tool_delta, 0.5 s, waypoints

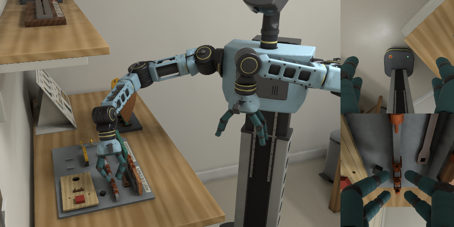R -210 751 1121, 12 93 -34, 95 0 32, 21, tips 18 -19 131, 19 19 131, -19 19 131, -19 -19 131. L 207 511 978, 0 100 0, -90 0 44, 112, tips 19 66 131, 19 -66 131, -19 -66 131, -19 66 131. Base. Camera 822, 0 41 91, 100 1 0

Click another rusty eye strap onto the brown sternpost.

R506501518500499500501i500500500m500500500r500500500 L500500500500500500500 B500500500
